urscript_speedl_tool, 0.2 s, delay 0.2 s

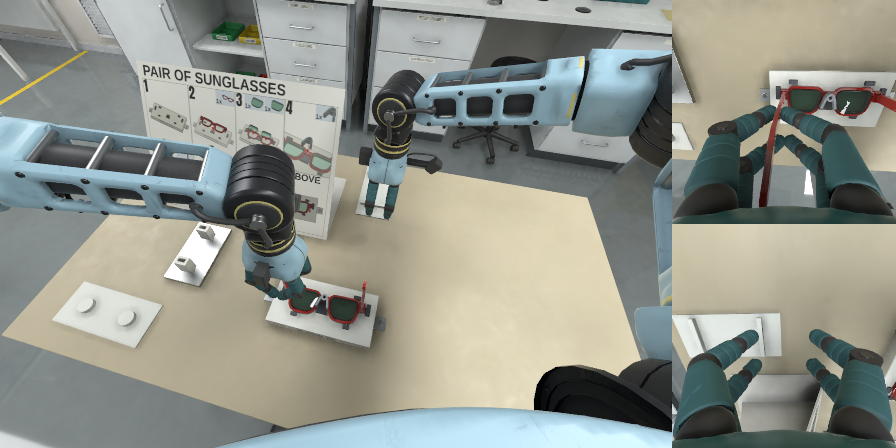R 95 459 392, 0 100 0, -24 0 -97, 52, tips 19 -34 131, 19 34 131, -19 34 131, -19 -34 131. L -88 433 193, -6 100 -1, 97 6 -25, 1, tips 18 3 128, 19 -14 131, -19 -6 131, -19 8 130. Base. Camera 534, 0 81 58, 100 0 0

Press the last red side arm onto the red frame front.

speedl(in_tool([0.000, 0.000, 0.000, 0.00, 0.00, 0.00]), a=5) # right
rq_move(136) # right
set_thumb([0.000, 0.000, 0.000]) # right
set_index([0.000, 0.000, 0.000]) # right
set_middle([0.000, 0.000, 0.000]) # right
set_ring([0.000, 0.000, 0.000]) # right
speedl(in_tool([0.000, 0.000, 0.000, 0.00, 0.00, 0.00]), a=5) # left
rq_move(189) # left
set_thumb([0.000, 0.048, 0.008]) # left
set_index([0.000, 0.000, 0.002]) # left
set_middle([0.000, -0.023, 0.000]) # left
set_ring([0.000, 0.018, 0.000]) # left
set_base([0.000, 0.000, 0.00])
